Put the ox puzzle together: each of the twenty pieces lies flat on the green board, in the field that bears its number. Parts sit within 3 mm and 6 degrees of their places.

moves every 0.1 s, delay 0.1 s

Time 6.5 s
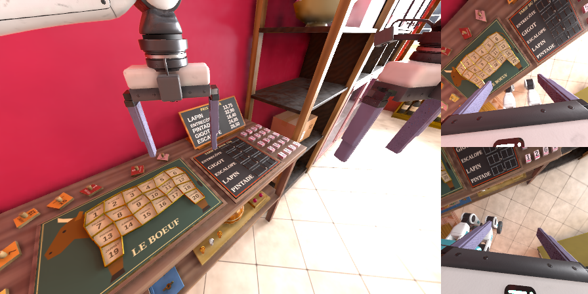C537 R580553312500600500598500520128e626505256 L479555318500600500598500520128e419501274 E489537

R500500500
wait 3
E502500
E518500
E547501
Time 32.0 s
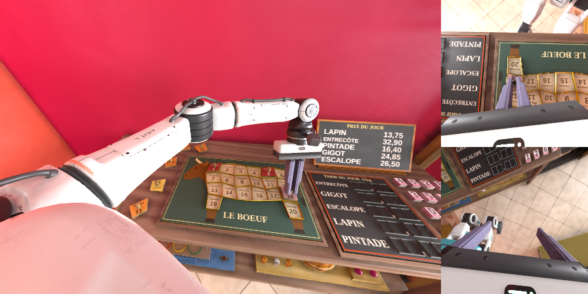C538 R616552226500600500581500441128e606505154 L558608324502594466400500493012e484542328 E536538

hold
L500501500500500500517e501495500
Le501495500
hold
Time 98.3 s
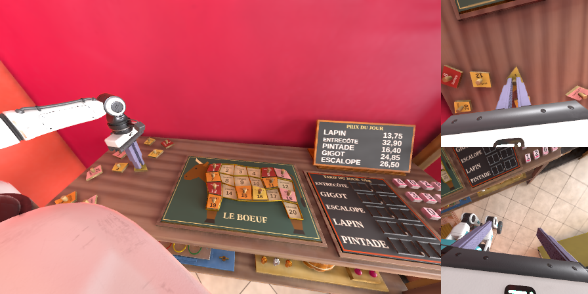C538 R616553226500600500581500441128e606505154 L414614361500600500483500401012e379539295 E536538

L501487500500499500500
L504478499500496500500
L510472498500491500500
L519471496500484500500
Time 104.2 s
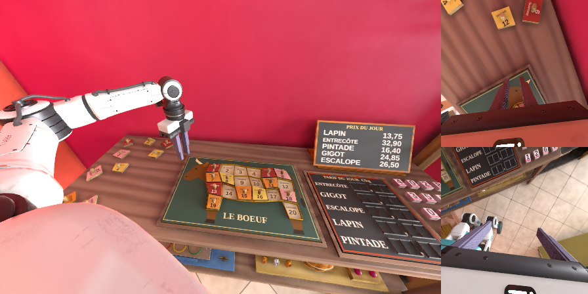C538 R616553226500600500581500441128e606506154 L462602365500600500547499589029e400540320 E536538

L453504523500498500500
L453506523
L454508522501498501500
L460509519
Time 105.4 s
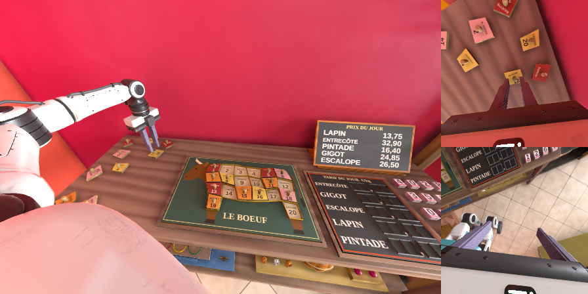C538 R616553226500600500581500441128e606506154 L422608384500600500542500591029e393541314 E536538

L499505501
L499510501
L499512501
L500512500
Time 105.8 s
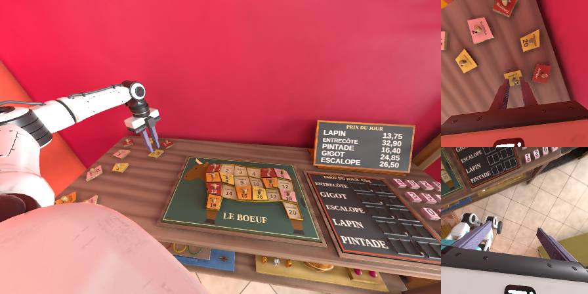C538 R616553226500600500581500441128e606506154 L422610384500600501542500591029e394541314 E536538

L500508500
L500505500
hold
hold
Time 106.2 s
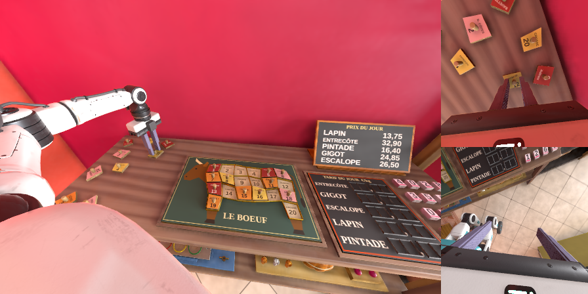C538 R616553226500600500581500441128e606506154 L422614384500600501542500591029e394542314 E536538

L500500500500500500471
hold
hold
hold
hold
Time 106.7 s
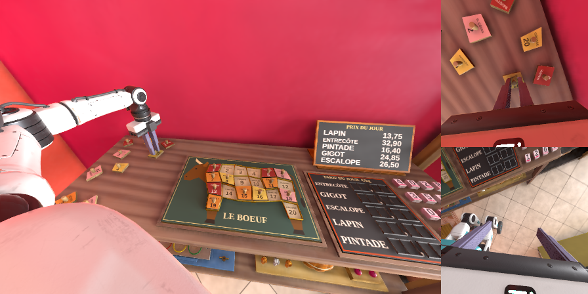C538 R616553226500600500581500441128e606506154 L422614384500600500542500591012e394542315 E536538

hold
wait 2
L500494500
L501486500
L505477498500501500500
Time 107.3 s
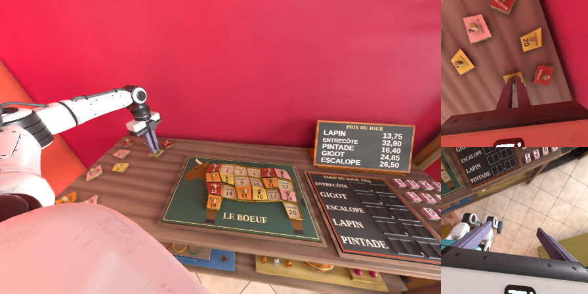C538 R616553226500600500581500441128e606506154 L422613384500600500542500591011e394542314 E536538

L511472496499504500500
L521472492499507500500
L532475489500510500500
Re500500501 L541483486500513500500e508495507
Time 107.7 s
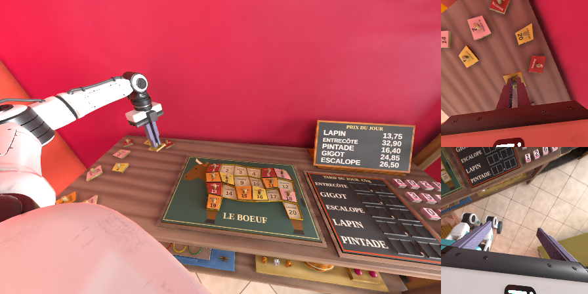C538 R616553226500600500581500441128e606506154 L429601382500600500549500587011e394540315 E536538

L547492484499515500500
L549497483499515500500
L550500483500516500500
L550500483500516499500
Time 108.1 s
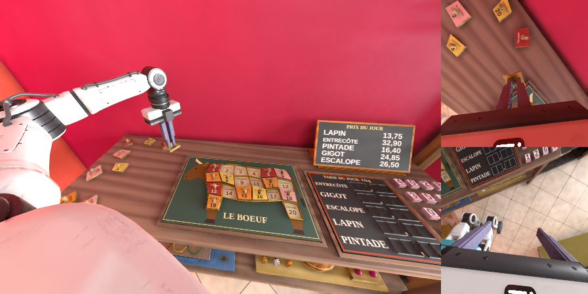C538 R616553226500600500581500441128e606506154 L446597376499600500565500576011e399539319 E536538

L550501483499516499500
L550500483499516499500
L550500483500516499500e526498514
L549500483500515499500e528497514
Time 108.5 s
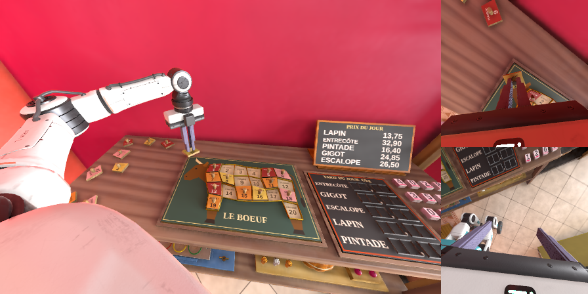C538 R616553226500600500581500441128e606506154 L468597369500600500581500558011e408540325 E536538

L549500483500515500500e532498515
L549500483500516500500e534498514
L550499483500516499500
L550500483500516499500
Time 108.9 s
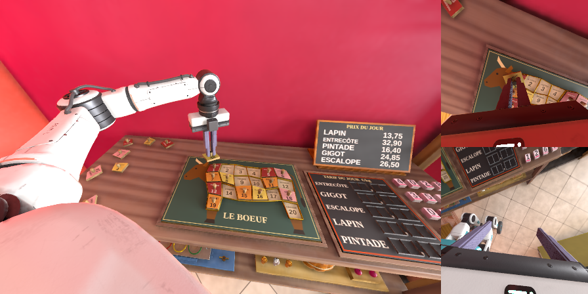C538 R616553226500600500581500441128e606506154 L492597360500600500594500535011e421538332 E536538

L549501483500516500500
L549500483500515500500
L549499483500515499500
L550500483500516499500
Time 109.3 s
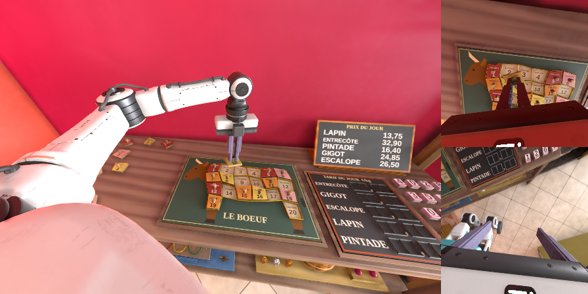C538 R616553226500600500581500441128e606505154 L511597354499600500599501514011e439538336 E536538

L550500483500516499500e545498499
L550501483500516499500e546497496
Re500499499 L549502483500516499500e545497493
L548507483500515499500
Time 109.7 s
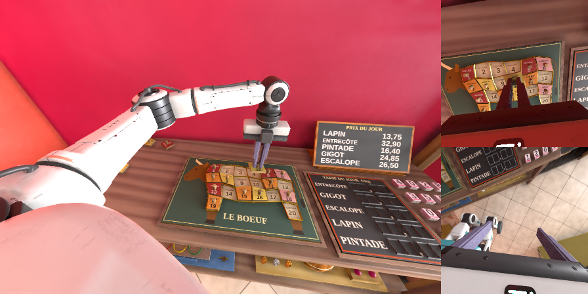C538 R616554226500600500581500441128e607506154 L536598345500600499599500487011e459539336 E536538

L547509484501515499500
L541512486501513499500
L534513489501510500500
L522511493500507500500
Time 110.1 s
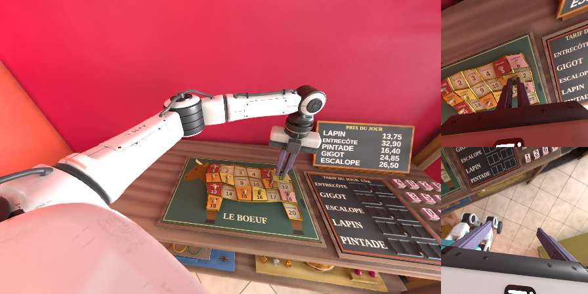C538 R616554226500600500581500441128e606506154 L555603339500600499594500467011e479540330 E536538

L513507496500504499500
L506503498500502499500
L502501499
hold
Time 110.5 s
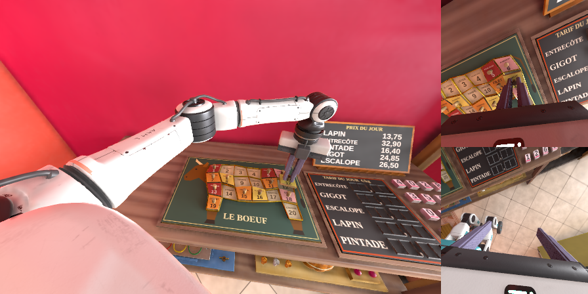C538 R616554226500600500581500441128e606506154 L560605337500600499592500461011e486542327 E536538

hold
L499506500
L499511500
L499512501
L500510501
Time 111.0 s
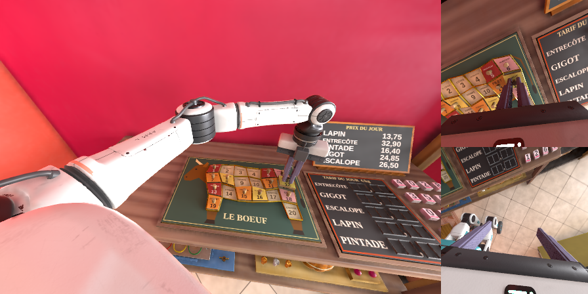C538 R616554226500600500581500441128e606506154 L560608337500600499592500461011e485543327 E536538

L500508500
L501506500
L500504500
L500501500500500500517
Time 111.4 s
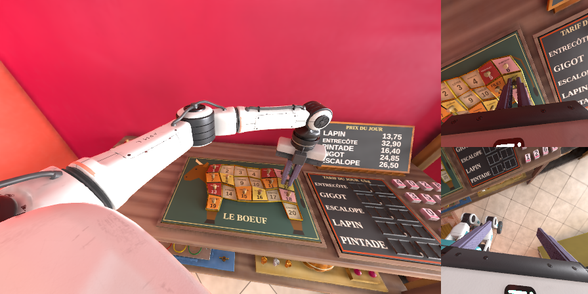C538 R616554226500600500581500441128e606506154 L560611337500600499592500461011e486545327 E536538

hold
L500501500
hold
hold
hold
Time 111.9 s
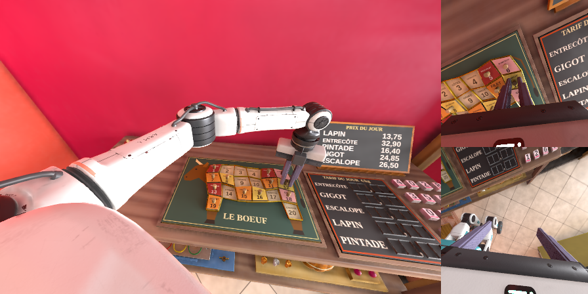C538 R616554226500600500581500441128e606506154 L560612337500600499592500461028e486545327 E536538

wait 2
L499495500
L498490501
L492484505e491489505
L484482508501499499500
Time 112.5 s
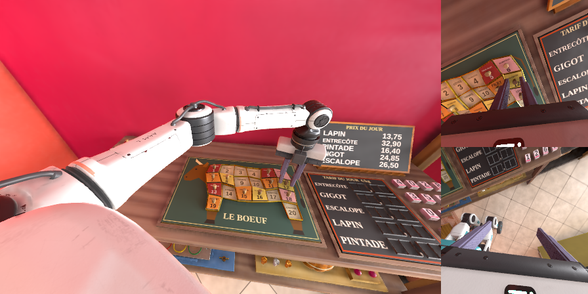C538 R616554226500600500581500441128e606506154 L560610337500600499592500461028e485544327 E536538

L473484514501498499500
L464488519501498500500
L457494523501498500500
L452498525502498500500e453498513
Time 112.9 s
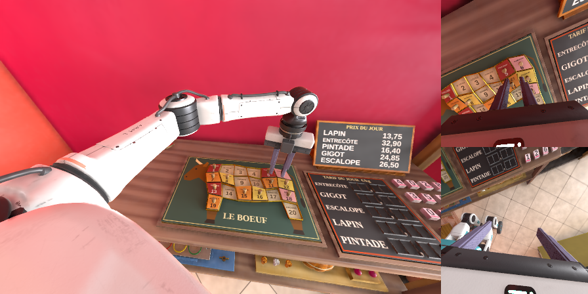C538 R616553226500600500581500441128e606506154 L551603342501600501593499463028e473540332 E536538

L450500525502498500500e452498509
L451500525501497500500e453500506
L451501525501497500500e455501502
L451501526502498500500e456500500
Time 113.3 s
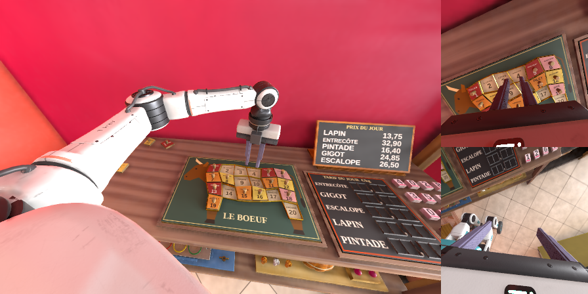C538 R616553226500600500581500441128e606506154 L527602354502600504594499467028e452540337 E536538

L451500526502498500500e458500497
L451500525501497500500e460500495
L451500525501497500500e461500493
L451500526502498500500
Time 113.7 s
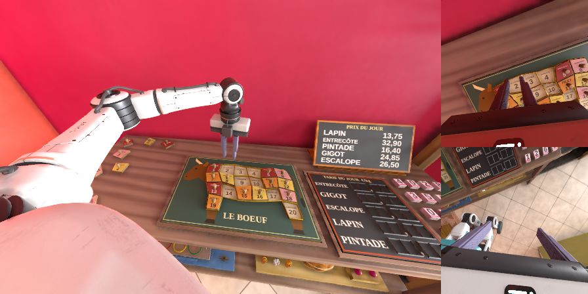C538 R616553226500600500581500441128e606505154 L506602365503600507596499470028e433540335 E536538

L451500526502498500500
L451500526502497500500
L451500526502497500500
L451501525502498500500
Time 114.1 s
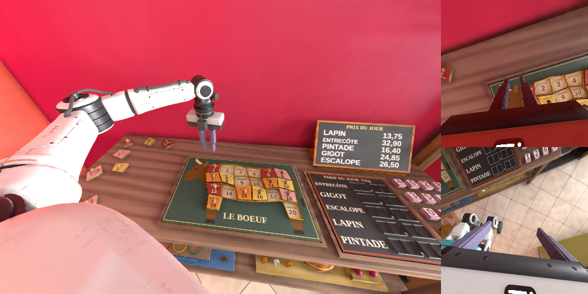C538 R616553226500600500581500441128e606506154 L484602376503599510597499474028e418540331 E536538

L451500525502497500500
L451500525502497500500
L451502526502498500500
L451504526503498500500
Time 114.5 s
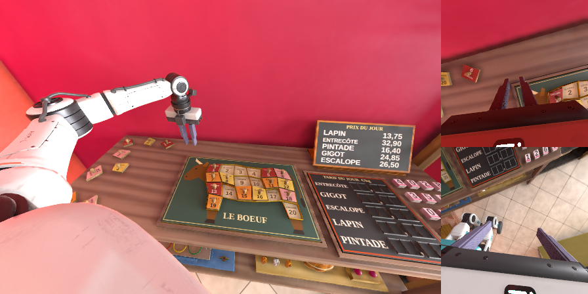C538 R616553226500600500581500441128e606506154 L463602387504599512597499478028e408541326 E536538

Re500501500 L451506525503497500500e488498492
L452507525502497500500e492498494
L459508522502498500500e496501497
L467508517502498500500e497501499
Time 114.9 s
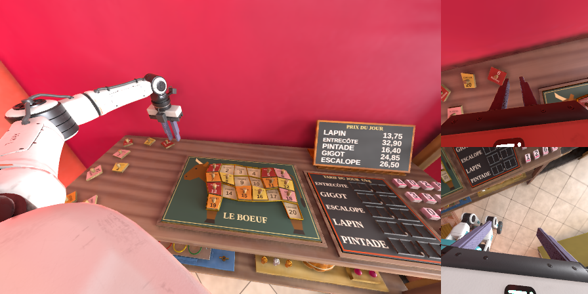C538 R616553226500600500581500441128e606506154 L442604398504599515598499481028e403540322 E536538

L478506511
L487504507
hold
L499501501
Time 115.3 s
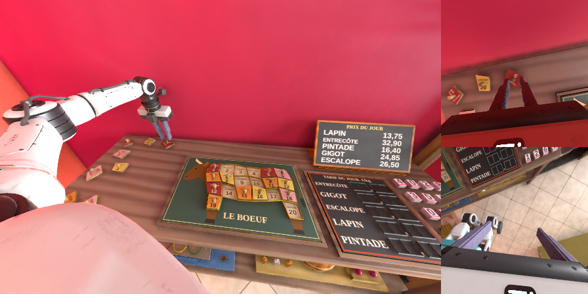C538 R616553226500600500581500441128e606506154 L431607404504598517598499483028e402541322 E536538

hold
hold
L500505500500500501500
L499510501
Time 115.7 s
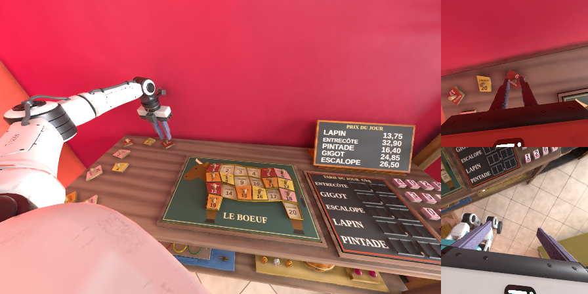C538 R616553226500600500581500441128e606505154 L430607404503598517598500483028e402541322 E536538

L500512501
L500511500
L500508500
L500505500
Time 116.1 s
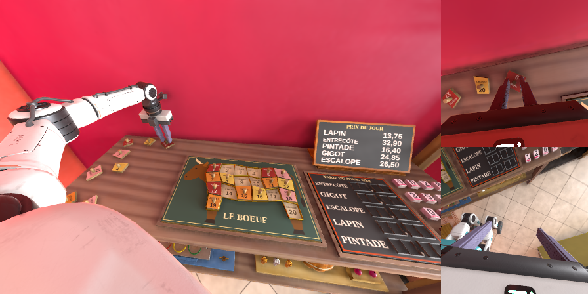C538 R616553226500600500581500441128e606505154 L430612404503599517598500483028e403542322 E536538

hold
hold
L499500500500500500472
hold
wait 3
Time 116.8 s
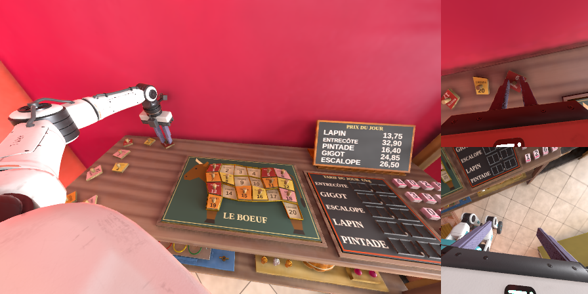C538 R616553226500600500581500441128e606505154 L430613404503598517598500483028e403542322 E536538

hold
hold
hold
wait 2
L500494500
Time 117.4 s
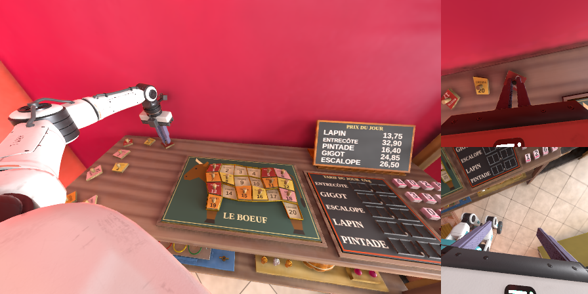C538 R616553226500600500581500441128e606505154 L430613404503598517598500483012e403542322 E536538

L501487499
L505478497500503500500
L510473493500507500500
L519472487500514500500
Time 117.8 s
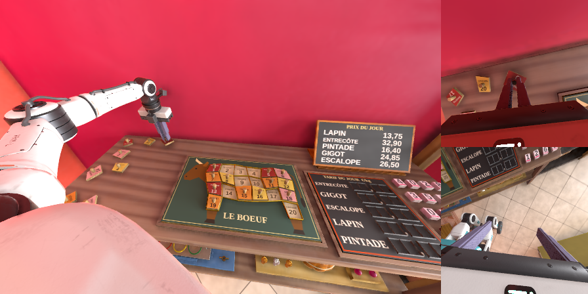C538 R616553226500600500581500441128e606505154 L431608404503598517598500481012e402541322 E536538

L527476482500520500500
L534484476500525500500
L539493472499530500500
L542498470499532500500
